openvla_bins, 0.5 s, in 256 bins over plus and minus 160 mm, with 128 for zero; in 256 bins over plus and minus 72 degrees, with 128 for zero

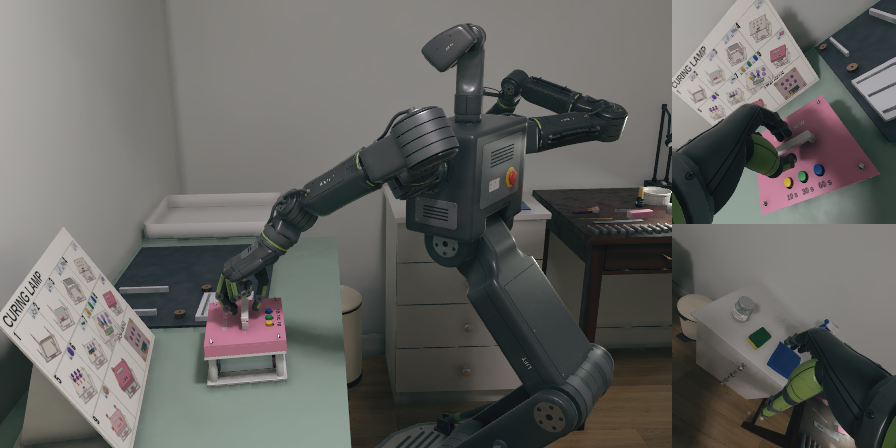R 498 -263 2065, 1 94 33, -17 -32 93, 96, tips 15 -12 123, 21 106 124, 4 106 125, -13 107 122, -28 104 102. L -178 159 1264, -1 95 32, 98 -5 17, 27, tips 15 -26 124, 24 -68 125, 7 -68 125, -10 -41 62, -21 -39 56. Base. Camera 661, -2 -95 -31

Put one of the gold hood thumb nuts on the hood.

128 128 128 128 128 128 255 128 128 128 128 128 128 128 128 128 128 128 128 128 128 128 128 109 122 126 128 126 72 128 128 128 128 128 128 128 128 128 128 128 131 127 128 130 128 128 128
